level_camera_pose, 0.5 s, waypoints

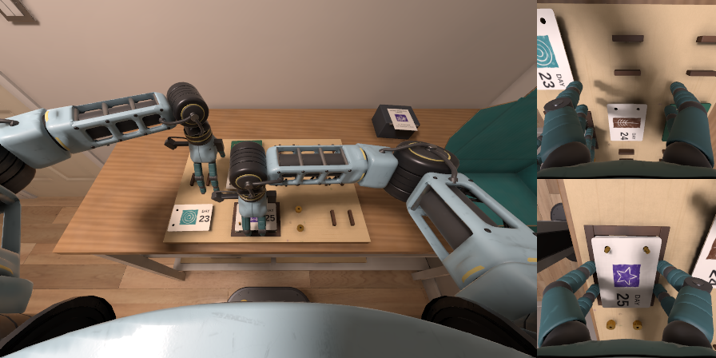R -35 494 210, 1 100 0, -3 0 100, 76, tips 19 -46 131, 19 46 131, -19 46 131, -19 -46 131. L -163 460 338, 0 100 0, 0 0 100, 112, tips 19 65 131, 19 -66 131, -19 -66 131, -19 65 131. Base. Head 0 56. Camera 535, 0 83 56, 100 0 0
R491623303501600500497500600076t500500500i500500500m500500500r500500500 L459615335500600500500500600112t500500500i500500500m500500500r500500500 B500500500 E500500

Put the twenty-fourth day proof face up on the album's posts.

R493618303501600500498500600112t500481500i500519500m500520500r500481500 L467616335m500501500r500501500
